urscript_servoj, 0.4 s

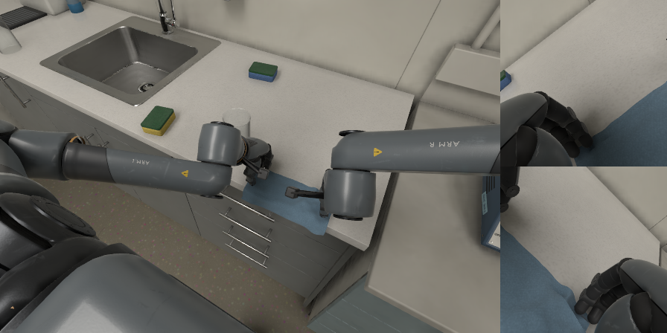R joints 101 33 -108 105 -126 57 -80, 476 39 17, 0 -4 -100, 98 17 -1, 38, tips 17 20 123, 26 73 124, 6 74 124, -13 40 67. L joints 14 78 -48 135 21 -58 76, 472 221 17, 0 -6 -100, -100 0 0, 38, tips 16 -19 124, 26 -74 125, 6 -74 124, -13 -40 67. Torso joints 716. Camera 115 38 554, 54 31 -79, 50 -87 0
servoj([1.7673, 0.5748, -1.8764, 1.8293, -2.1933, 0.9981, -1.3937]) # right
rq_move(155) # right
set_thumb([0.017, 0.020, 0.123]) # right
set_index([0.026, 0.073, 0.124]) # right
set_middle([0.006, 0.074, 0.124]) # right
set_ring([-0.013, 0.040, 0.067]) # right
servoj([0.2446, 1.3609, -0.8353, 2.3512, 0.3667, -1.0072, 1.3210]) # left
rq_move(154) # left
set_thumb([0.016, -0.019, 0.124]) # left
set_index([0.026, -0.074, 0.125]) # left
set_middle([0.006, -0.074, 0.124]) # left
set_ring([-0.013, -0.040, 0.067]) # left
set_torso([0.716])

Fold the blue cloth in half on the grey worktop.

servoj([1.7641, 0.5711, -1.8780, 1.8251, -2.1951, 0.9975, -1.3927]) # right
rq_move(150) # right
set_thumb([0.017, 0.019, 0.124]) # right
set_index([0.026, 0.075, 0.125]) # right
set_ring([-0.013, 0.040, 0.066]) # right
servoj([0.2445, 1.3606, -0.8368, 2.3461, 0.3721, -1.0033, 1.3180]) # left
set_thumb([0.017, -0.020, 0.124]) # left
set_middle([0.006, -0.074, 0.125]) # left
set_ring([-0.013, -0.040, 0.066]) # left
